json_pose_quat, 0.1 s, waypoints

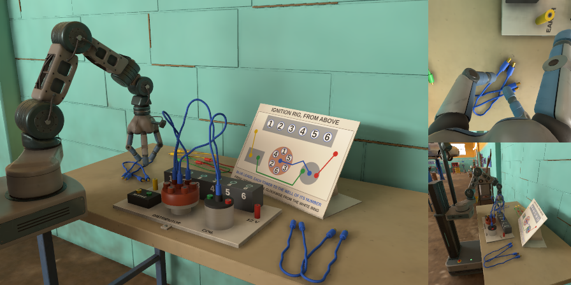R 514 100 73, 0 0 -100, -79 61 0, 26, tips 0 -22 158, 124 0 138, 0 22 157, -124 0 138. Base. Camera -398 -1075 529, 71 65 -27, 67 -74 -2
{"arm": {"position": [0.514, 0.100, 0.073], "rotation": [0.002, 0.442, -0.897, 0.001], "gripper": 0.026, "thumb": [0.000, -0.022, 0.158], "index": [0.124, 0.000, 0.138], "middle": [0.000, 0.022, 0.157], "ring": [-0.124, 0.000, 0.138]}, "base": [0.000, 0.000, 0.000]}

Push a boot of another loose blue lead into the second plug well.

{"arm": {"position": [0.509, 0.089, 0.048], "rotation": [0.002, 0.437, -0.900, 0.000], "thumb": [0.000, -0.023, 0.158]}}
